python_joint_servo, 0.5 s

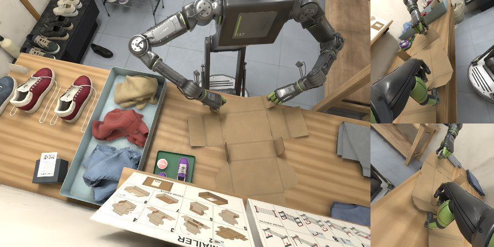R joints 54 69 -81 122 95 -40 -44, 332 -165 57, 3 11 -99, 14 98 11, 28, tips 16 17 106, 16 76 107, 6 44 74, -10 41 66, -21 39 60. L joints 6 51 -21 126 77 -69 -39, 321 165 59, 2 -9 -100, -22 97 -9, 27, tips 16 -18 106, 16 -77 107, 6 -43 75, -10 -40 66, -22 -39 60. Torso joints 433. Base. Camera 802 -332 1078, -34 1 -94, 6 100 -1
right.servo_j([0.949, 1.210, -1.410, 2.124, 1.666, -0.698, -0.777])
right.gripper.move(0.028)
right.move_thumb(0.016, 0.017, 0.106)
right.move_index(0.016, 0.076, 0.107)
right.move_middle(0.006, 0.044, 0.074)
right.move_ring(-0.010, 0.041, 0.066)
right.move_little(-0.021, 0.039, 0.060)
left.servo_j([0.109, 0.894, -0.359, 2.192, 1.352, -1.206, -0.678])
left.gripper.move(0.027)
left.move_thumb(0.016, -0.018, 0.106)
left.move_index(0.016, -0.077, 0.107)
left.move_middle(0.006, -0.043, 0.075)
left.move_ring(-0.010, -0.040, 0.066)
left.move_little(-0.022, -0.039, 0.060)
torso.move(0.433)
base.move(0.000, 0.000, 0.000)

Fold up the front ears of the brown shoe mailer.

right.servo_j([1.030, 1.090, -1.454, 2.175, 1.524, -0.718, -0.537])
right.gripper.move(0.026)
right.move_thumb(0.017, 0.018, 0.106)
left.servo_j([0.214, 0.762, -0.458, 2.252, 1.194, -1.279, -0.490])
left.move_thumb(0.017, -0.018, 0.106)
left.move_index(0.016, -0.076, 0.107)
left.move_little(-0.021, -0.039, 0.060)
torso.move(0.431)
